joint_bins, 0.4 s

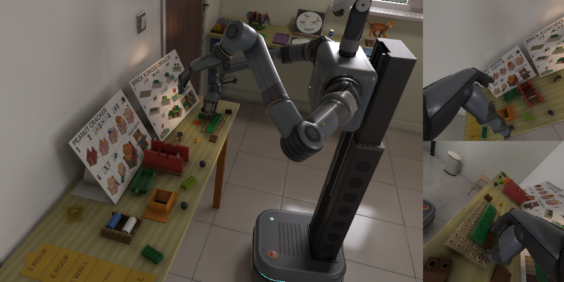R joints 25 61 -36 96 98 -59 -59, 537 -250 28, 2 5 -100, 23 97 6, 39, tips 17 19 123, 26 74 125, 6 74 124, -13 40 64. L joints 51 74 -17 124 72 -98 51, 543 246 423, 0 0 -100, -100 0 0, 96, tips 17 13 122, 29 -106 123, 6 -107 125, -18 -107 121. Torso joints 656. Camera 424 1286 977, 5 -81 -59, -99 -12 7

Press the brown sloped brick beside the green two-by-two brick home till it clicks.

134 134 130 135 128 120 137 56 128 136 128 127 120 128 128 120 128 128 128 129 128 128 128 128 128 128 128 255 128 128 128 128 128 128 128 128 128 128 128 128 128
